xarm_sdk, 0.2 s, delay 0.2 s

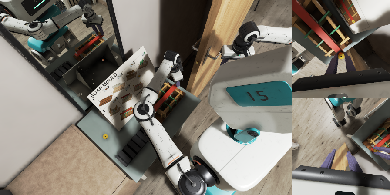R 304 -295 1086, 0 0 -100, 70 71 0, 48. L 472 -120 950, -7 -20 -98, 94 -34 0, 26. Base. Camera 114 339 1856, 39 -25 -89, -62 -78 -5
right.set_servo_cartesian([304.2, -294.5, 1085.9, -179.9, -0.1, 135.3])
right.set_gripper_position(318)
left.set_servo_cartesian([471.9, -120.4, 950.0, 179.8, 12.2, 70.3])
left.set_gripper_position(172)
base.move(0.0, 0.0, 0.0)

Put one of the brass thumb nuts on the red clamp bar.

right.set_servo_cartesian([304.6, -294.8, 1085.6, -179.9, -0.1, 135.3])
left.set_servo_cartesian([471.9, -120.4, 950.0, 179.9, 12.1, 70.3])
left.set_gripper_position(318)
base.move(0.1, 0.0, 0.0)
